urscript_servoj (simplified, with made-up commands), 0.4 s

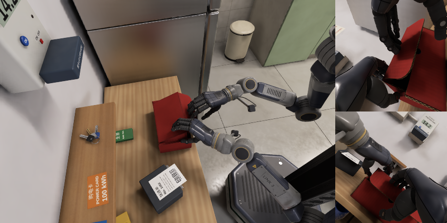R joints -12 -6 18 113 59 -42 -56, 502 -116 100, 63 33 -70, 59 37 71, 69, tips 15 5 124, 21 89 125, 4 89 126, -13 89 122, -28 91 109. L joints 17 18 -57 97 -26 -31 9, 572 -24 106, 80 2 -61, -47 64 -60, 45, tips 14 -18 124, 20 -79 125, 4 -78 125, -12 -78 122, -27 -80 109. Torso joints 493. Base. Camera 541 333 768, 11 -57 -81, -99 -11 -7
right: servoj([-0.2140, -0.0981, 0.3166, 1.9638, 1.0295, -0.7350, -0.9811])
right: rq_move(71)
right: set_thumb([0.015, 0.005, 0.124])
right: set_index([0.021, 0.089, 0.125])
right: set_middle([0.004, 0.089, 0.126])
right: set_ring([-0.013, 0.089, 0.122])
right: set_little([-0.028, 0.091, 0.109])
left: servoj([0.3018, 0.3217, -0.9861, 1.6943, -0.4561, -0.5453, 0.1534])
left: rq_move(136)
left: set_thumb([0.014, -0.018, 0.124])
left: set_index([0.020, -0.079, 0.125])
left: set_middle([0.004, -0.078, 0.125])
left: set_ring([-0.012, -0.078, 0.122])
left: set_little([-0.027, -0.080, 0.109])
set_torso([0.493])
set_base([0.000, 0.000, 0.0000])

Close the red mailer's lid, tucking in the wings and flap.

right: servoj([-0.0895, 0.3068, 0.3884, 1.8135, 0.8059, -1.2471, -0.8590])
right: rq_move(62)
right: set_thumb([0.015, 0.003, 0.124])
right: set_index([0.021, 0.091, 0.125])
right: set_middle([0.004, 0.091, 0.126])
right: set_ring([-0.013, 0.090, 0.122])
right: set_little([-0.028, 0.092, 0.108])
left: servoj([0.3044, 0.3194, -0.9891, 1.6906, -0.4519, -0.5439, 0.1501])
left: rq_move(116)
left: set_thumb([0.016, -0.010, 0.125])
left: set_index([0.022, -0.077, 0.125])
left: set_middle([0.004, -0.079, 0.125])
left: set_ring([-0.012, -0.079, 0.122])
left: set_little([-0.027, -0.082, 0.109])
set_base([0.000, 0.000, 0.0002])
